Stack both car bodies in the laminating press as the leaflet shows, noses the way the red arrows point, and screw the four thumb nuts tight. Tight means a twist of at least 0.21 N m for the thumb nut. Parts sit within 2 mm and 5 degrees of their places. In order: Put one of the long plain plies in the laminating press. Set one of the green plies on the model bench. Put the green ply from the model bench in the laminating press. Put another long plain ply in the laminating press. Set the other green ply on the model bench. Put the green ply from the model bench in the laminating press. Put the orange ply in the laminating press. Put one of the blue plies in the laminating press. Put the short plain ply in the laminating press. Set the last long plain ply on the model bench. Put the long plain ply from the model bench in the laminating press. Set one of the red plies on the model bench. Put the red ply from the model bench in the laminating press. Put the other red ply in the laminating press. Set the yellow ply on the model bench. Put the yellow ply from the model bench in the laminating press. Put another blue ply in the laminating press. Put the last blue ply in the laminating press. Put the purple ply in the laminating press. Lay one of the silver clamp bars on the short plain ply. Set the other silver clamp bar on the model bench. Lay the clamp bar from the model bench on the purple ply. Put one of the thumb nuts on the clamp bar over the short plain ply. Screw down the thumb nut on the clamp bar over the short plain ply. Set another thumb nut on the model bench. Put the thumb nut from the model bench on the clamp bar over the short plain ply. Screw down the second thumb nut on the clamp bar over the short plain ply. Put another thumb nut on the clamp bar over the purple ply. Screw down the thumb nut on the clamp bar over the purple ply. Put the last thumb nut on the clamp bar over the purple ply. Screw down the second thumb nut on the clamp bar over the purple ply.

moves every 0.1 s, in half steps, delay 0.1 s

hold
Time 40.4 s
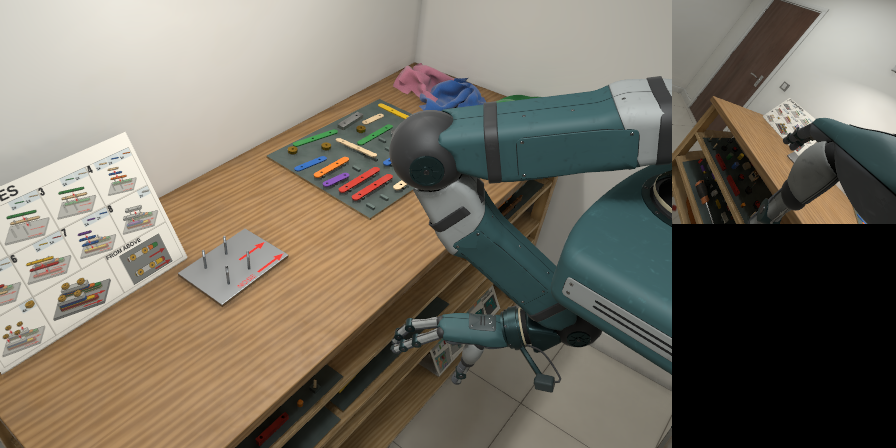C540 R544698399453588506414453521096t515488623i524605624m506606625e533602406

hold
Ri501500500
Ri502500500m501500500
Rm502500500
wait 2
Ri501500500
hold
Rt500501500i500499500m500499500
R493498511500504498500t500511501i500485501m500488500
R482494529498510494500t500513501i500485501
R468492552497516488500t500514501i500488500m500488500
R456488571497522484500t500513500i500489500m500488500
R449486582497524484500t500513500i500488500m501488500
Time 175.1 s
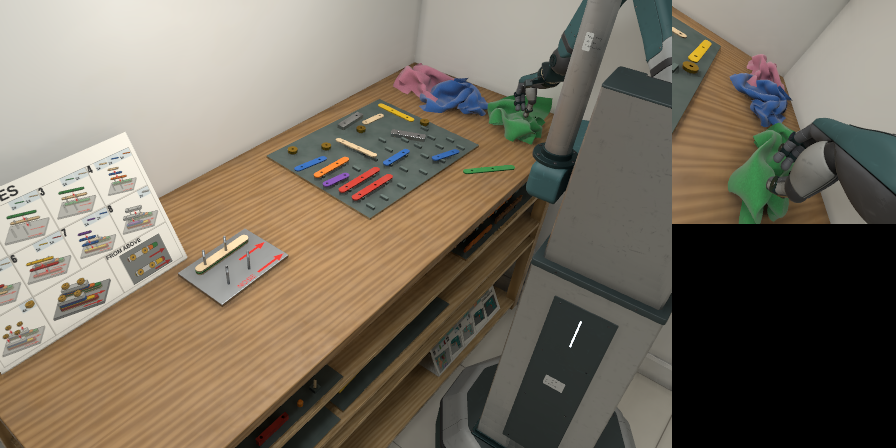C540 R644709633502600503482498598020t515529625i524564625m507564626e659581561

R500498500 B499500496
B491500500
B479500501
B465500501
R497498495 B453500501
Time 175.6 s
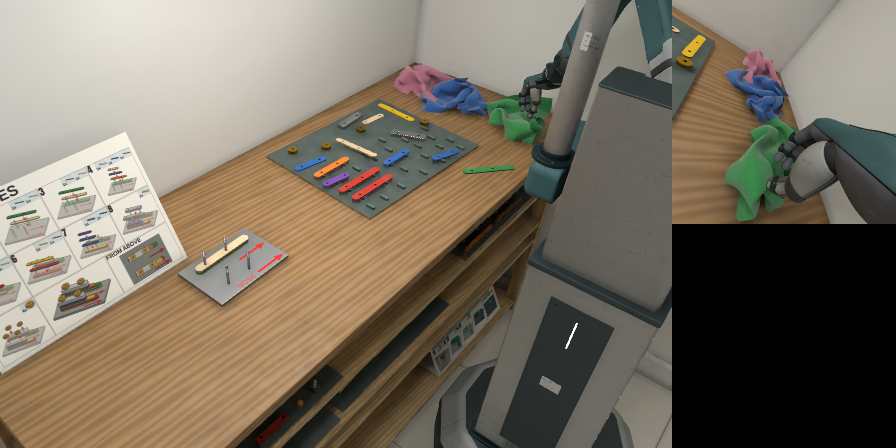C540 R644710631502600502484498599020t515529625i524564625m507564626e657581558

B444500500
B439500500
B436500500
B436500500
B439500500
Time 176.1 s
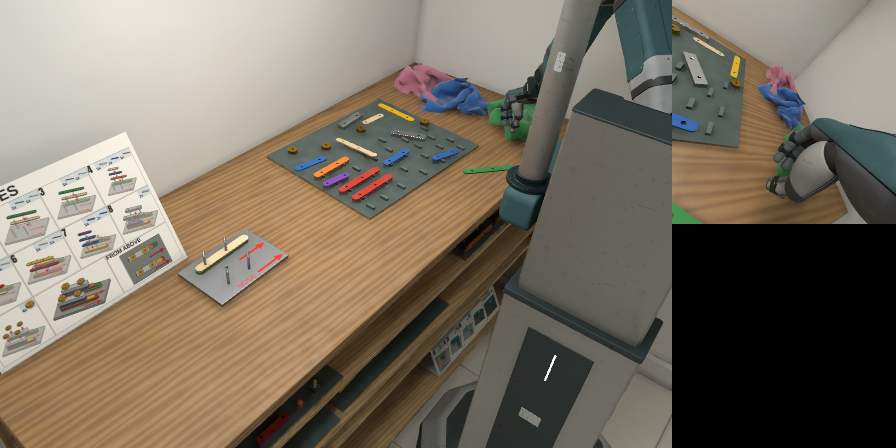C540 R623709605502600503484498599020t515529625i524564625m507564626e634581530

B446500501
B456500501
B467500500
B480500500
hold
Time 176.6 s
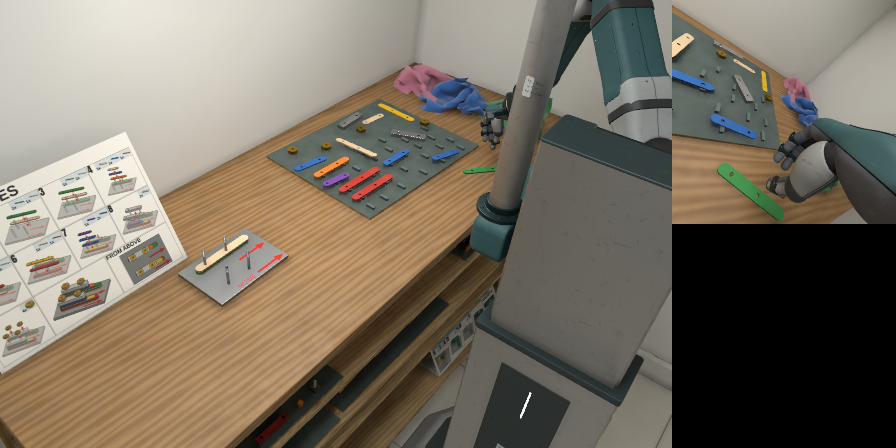C540 R608709587502600503484497599020t515529625i524564625m507564626e622581515

hold
hold
hold
hold
hold
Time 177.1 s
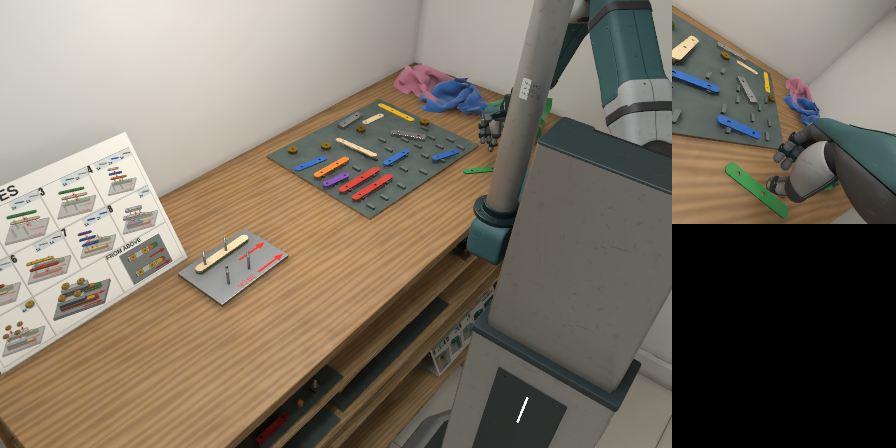C540 R607709586502600503484498599020t515529625i524564625m507564626e621581514

hold
R500524500
R502550502
R503566505
R503568505
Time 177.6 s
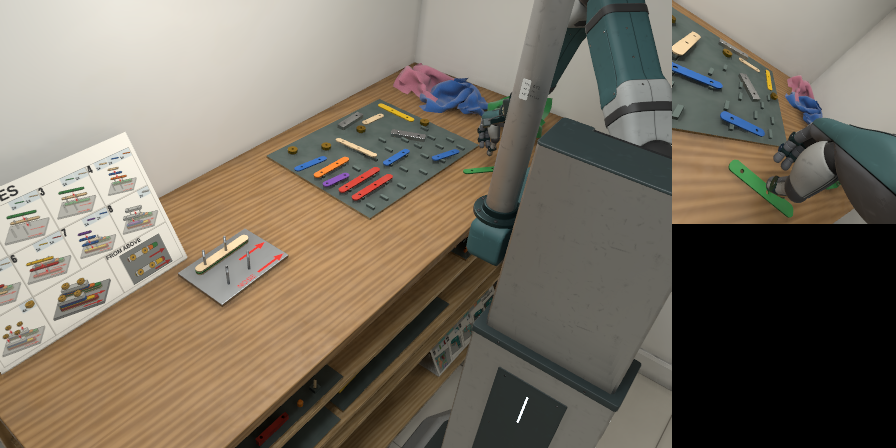C540 R608716587502600502484498599020t515529625i524564625m507564626e620587519

R500558500
R500544500
R500524500
hold
hold
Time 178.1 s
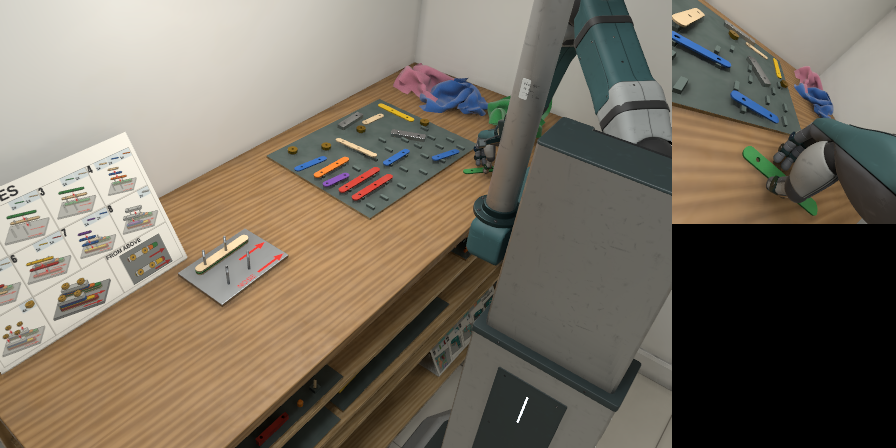C540 R608728587502600502484498599020t515529625i524564625m507564626e620594523

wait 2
R500502500
R500504500
R500506500
R500506500
R500506498
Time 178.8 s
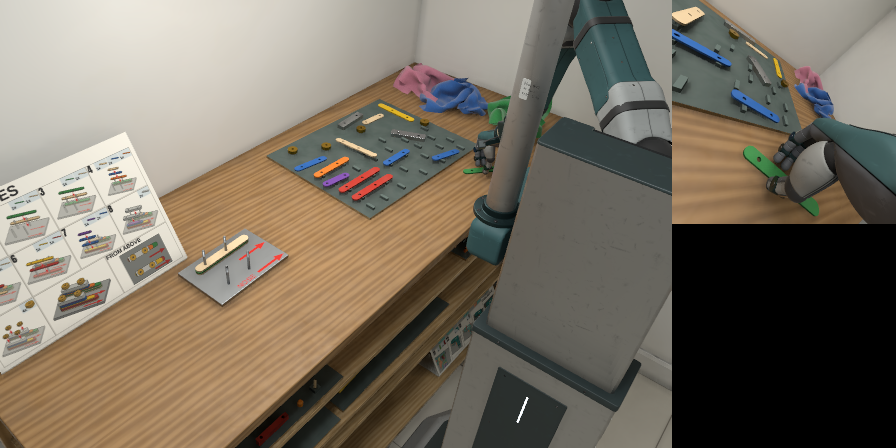C540 R608728587502600503484498599020t515529625i524564625m507564626e620595524

R500500500
hold
R500500500
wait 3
Rt500506500i500496500m500494500
hold
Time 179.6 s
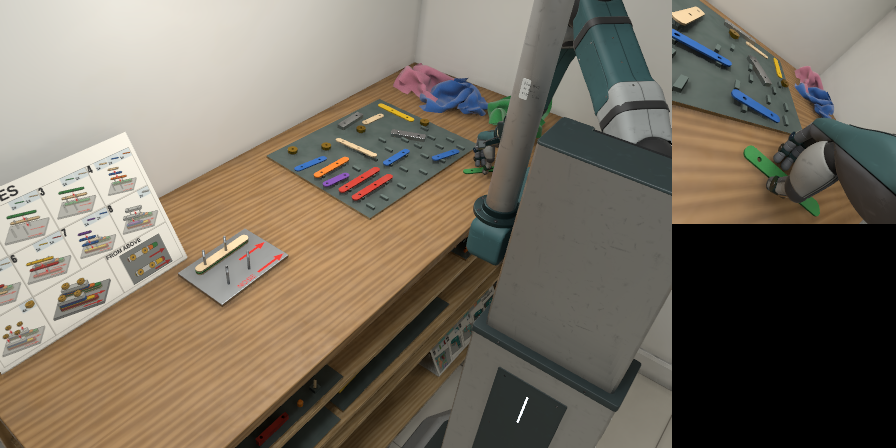C540 R608728587502600503484498599019t515530625i524564625m507564626e620595524

Rt500506499i500496500m500494499
Rt500500499i500495500m500499499
R500504498
R500506498t500499500i500495500
R500506498t500498500i500495500
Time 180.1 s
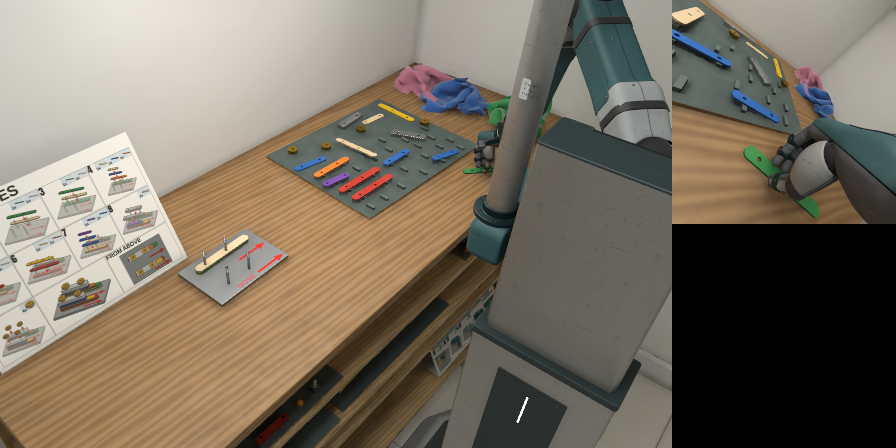C540 R608728587502600503484497599010t515533624i524558626m507559625e620595524

Ri500494500
R500508498t501500500i500496499
Rt501506499i499498498m500498499
Rt501510498i499497498m499496499
Rt501512497i498496498m499495498
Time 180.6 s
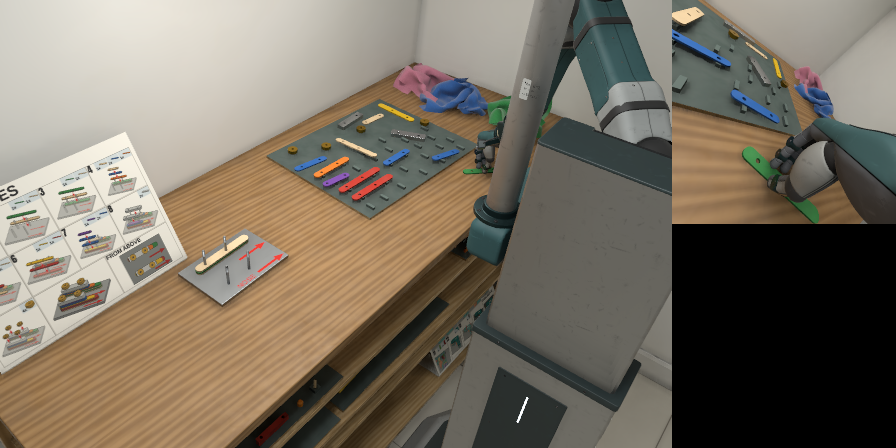C540 R607728587502600503484497599009t515532624i524553625m507559625e620595524

hold
R502506500
hold
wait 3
R502492500
R502480500500500500500
